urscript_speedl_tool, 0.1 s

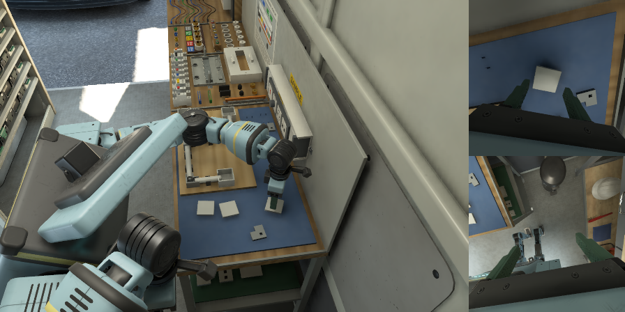R -123 670 266, 0 100 0, 14 0 -99, 110. L 146 940 713, 0 100 0, -28 0 -96, 67. Base. Camera 1009, 0 72 69, 100 -1 0

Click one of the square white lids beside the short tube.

speedl(in_tool([0.000, 0.000, 0.000, 0.00, 0.00, 0.00]), a=5) # right
rq_move(0) # right
speedl(in_tool([0.002, 0.002, 0.028, 0.00, 0.00, 0.00]), a=5) # left
rq_move(100) # left
set_base([0.000, 0.000, 0.00])
